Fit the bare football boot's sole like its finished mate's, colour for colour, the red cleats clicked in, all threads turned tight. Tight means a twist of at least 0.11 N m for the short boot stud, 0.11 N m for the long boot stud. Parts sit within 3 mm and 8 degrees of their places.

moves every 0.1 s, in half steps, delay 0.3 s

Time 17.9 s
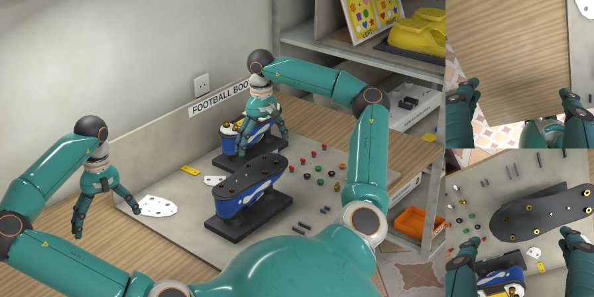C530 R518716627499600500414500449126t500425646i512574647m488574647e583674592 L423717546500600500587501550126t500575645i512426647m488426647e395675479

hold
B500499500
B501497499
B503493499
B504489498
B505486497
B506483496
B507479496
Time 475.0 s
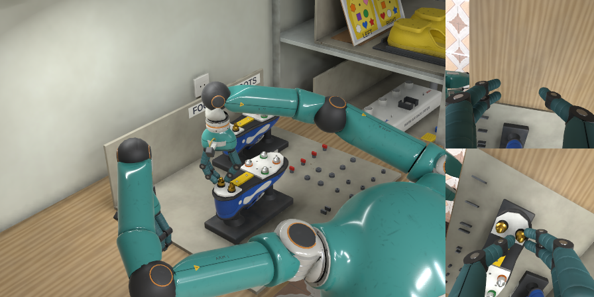C530 R489725599500600500403500524014t500484646i512515647m488515647e562685605 L448726534500600500418500558062t500540645i512461646m488461647e461698468

Rt500502499i500497499m500498499
Rt500505498i500497498m500495498
R500500500500502500500t500508497i500495498m500494497
R500500500500510500500t500507497i500496498
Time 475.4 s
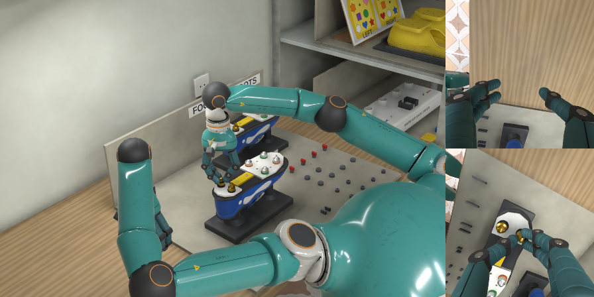C530 R489725599500600500403500525005t500488646i512509647m488510648e562685605 L448726534500600500418500558062t500540645i512461646m488461647e461698468

R498500499500544500500t500505498m500495498
R498500499500582500500
R500500497500600500500e501490496
R498500499500604500500
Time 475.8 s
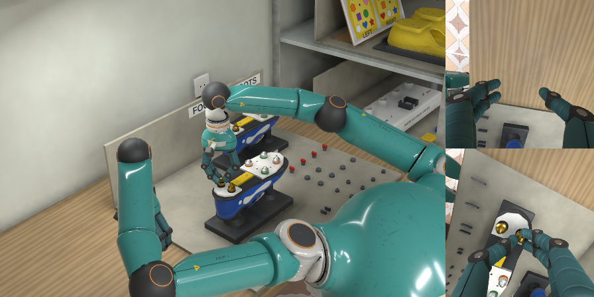C530 R489725598500600500405500532003t500489646i512509647m488511647e562685605 L448726534500600500418500558062t500540645i512461646m488461647e461698468

R498500499500604500500
R498500499500604500500
R498500499500604500500
R498500499500604500500
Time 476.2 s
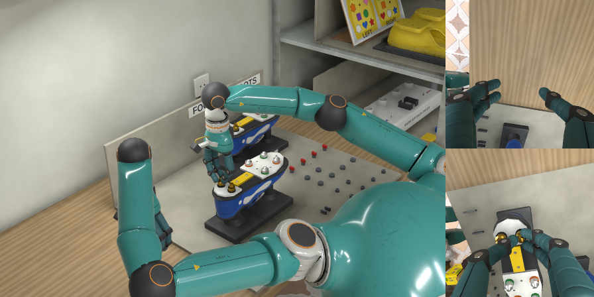C530 R489725598500600500443500582004t500489646i512509647m488511647e562684604 L448726534500600500418500558062t500540645i512461646m488461647e461698468

R498500499500604500500
R498500499500604500500
R500500500500604500500t500505498m500494497
R500500500500604500500t500506498i500495498m500493497
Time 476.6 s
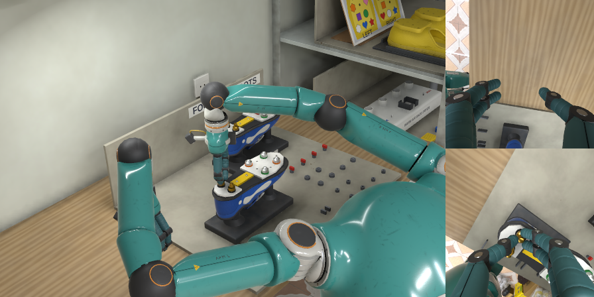C530 R489725598500600500527500596004t500489646i512509647m488511647e562683603 L448726534500600500418500558062t500540645i512461646m488461647e461698468

R501500498501604498500e502488491
R500500497501604498500
R500500497500604500500t500507497
R501500498500604500500
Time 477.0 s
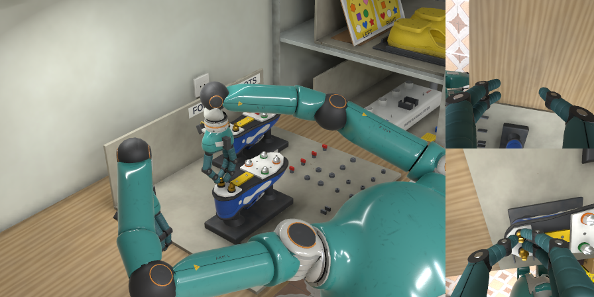C530 R488725599500600500582500558003t500489646i512509647m488511647e562682603 L448726534500600500418500558062t500540645i512461646m488461647e461698468

R501500498500604500500
R500500497500604500500
R500500497500604500500
R500500497500604500500
